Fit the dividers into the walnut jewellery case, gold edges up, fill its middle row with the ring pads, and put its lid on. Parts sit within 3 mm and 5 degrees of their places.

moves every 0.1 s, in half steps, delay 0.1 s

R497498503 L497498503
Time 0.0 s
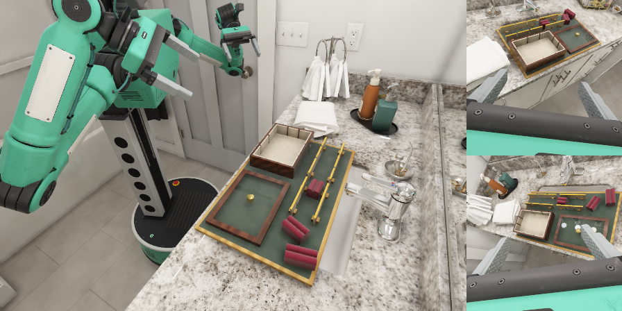C539 R475550381574565516494530405110e383585343 L505579498530554421407498463110e491621599

B501498495
B504492482
B507484466
B510477452
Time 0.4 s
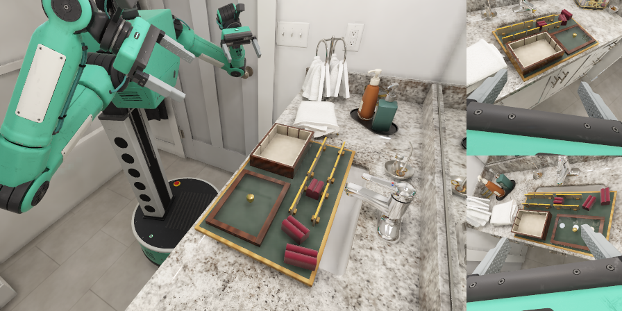C539 R471550377575565513491530405110e379585342 L505579492527554420406498467110e493621595

B511472441
B512470435
B512470436
B512472440
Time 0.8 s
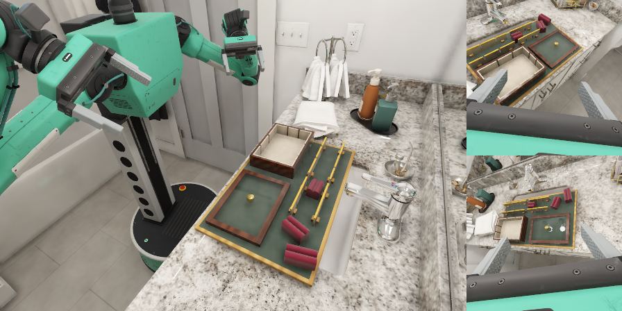C539 R445551346576565498471530409110e347585332 L502579452510554417401498487110e514621554

B510477449
B507483462
B504490479
L502498510
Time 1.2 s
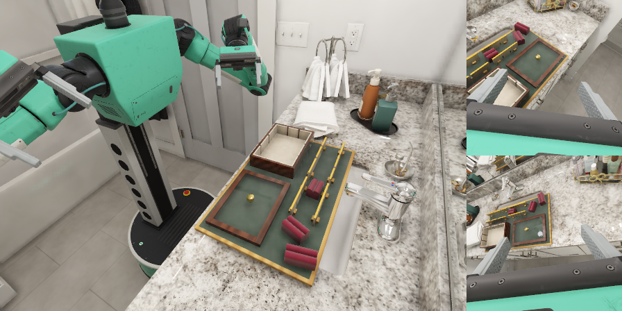C539 R429551333575565489461530413110e331585330 L498579431500555416400498498110e520621534

hold
hold
hold
hold
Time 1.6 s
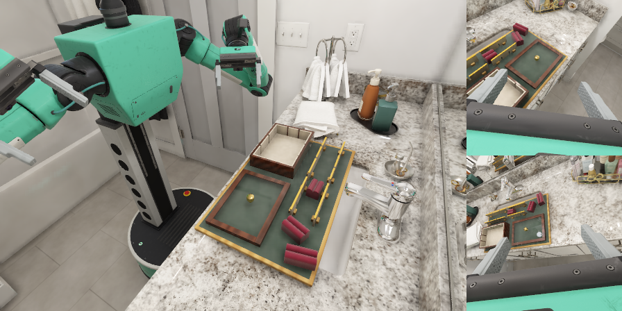C539 R428550334575565489461530413110e328585330 L498579432500554416400498499110e521621532

hold
hold
hold
hold
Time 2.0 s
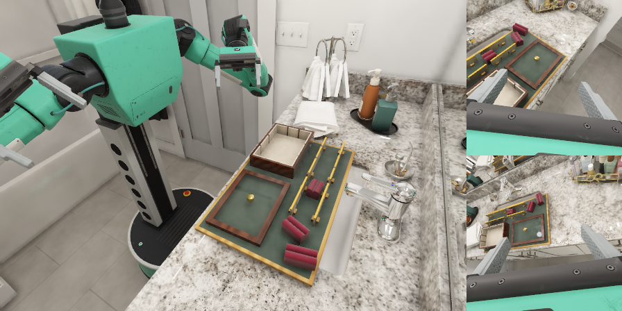C539 R428551333575565489461530413110e328585330 L498579431500554416400498499110e521621531

hold
L526512493500506500460
L556526482501512498460
L576536478501516498460
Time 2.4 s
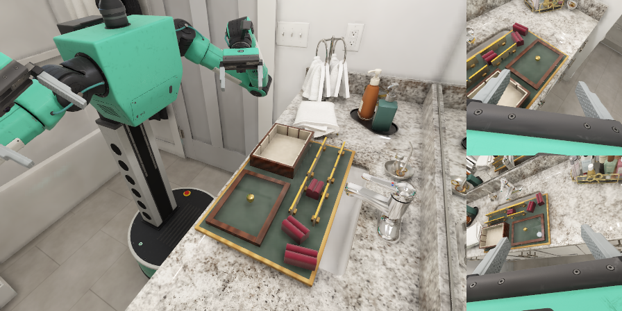C539 R428551333575565489461530413110e329585330 L502581430497555416400498502091e520622532

L587540475500518500460
L592542473500518500460
L591542472501516498473e499504488
L588542473501516498500e502502479
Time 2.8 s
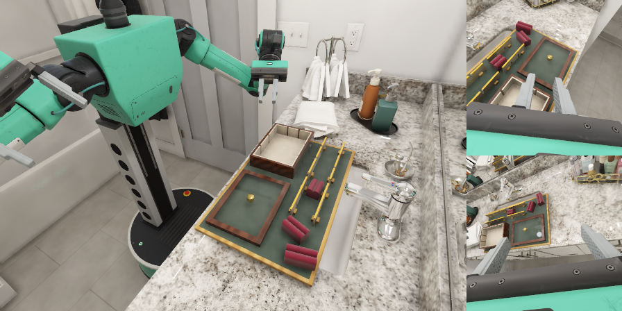C539 R428551333575565489461530413110e329585330 L521590423486556418401498515020e518624536

L591542472501518498500e507494472
L592542473501518498500e513488466
L590542474499518497500e515484458
L590542474502518496500e516478452
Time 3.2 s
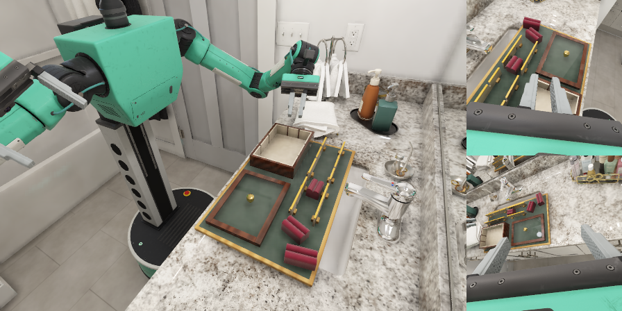C539 R428551333575565489461530413110e329585330 L542600417475556421404499529019e520622530

L590542474502518496500
L590540474501516498500
L591544472501516498500
L580554476502516496500
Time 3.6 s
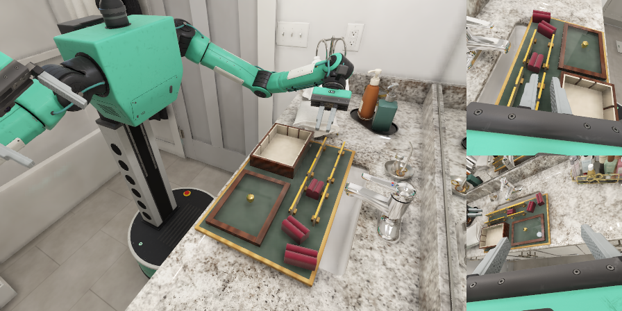C539 R428551333575565489461530413110e329585330 L562610410465557426409499542019e524616518

L568566481502512496500
L539566489501506498500
L515558497501502498500
L503532504
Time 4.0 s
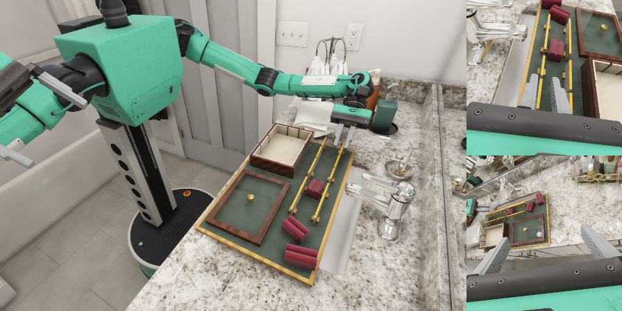C539 R428551333575565489461530413110e329585330 L574624406460558429413500550019e527609506

L500508504
hold
hold
hold
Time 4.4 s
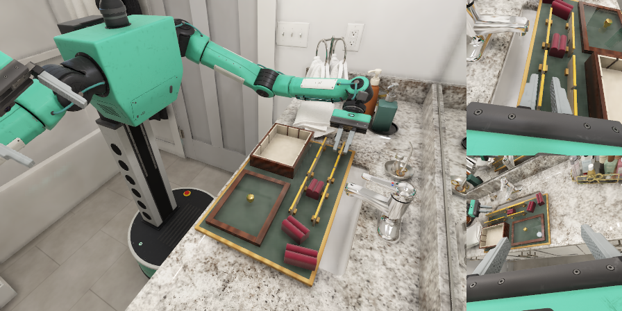C539 R428550333575565489461530413110e329585330 L574627406460558429413500549019e526610505

hold
L498496504
L497496505
hold
hold
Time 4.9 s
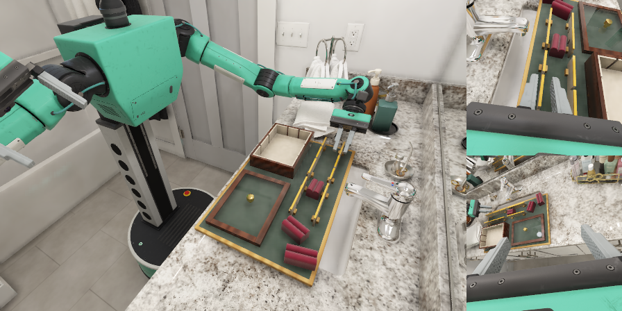C539 R428551333575565489461530413110e329585330 L574627406460559429413500549019e526610506

hold
L498518504
L498536504
L499540502
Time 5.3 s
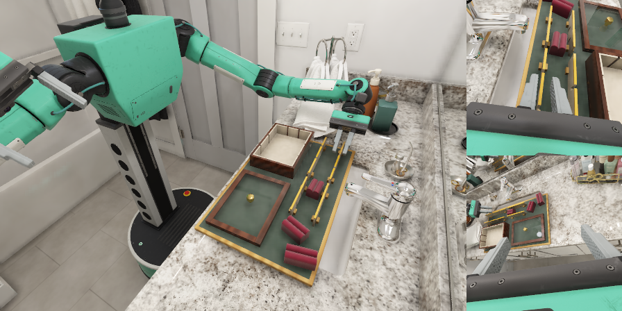C539 R428551333575565489461530413110e329585330 L574631406460559429413500549019e525611506

L499532502
L498524504
L498516504
hold
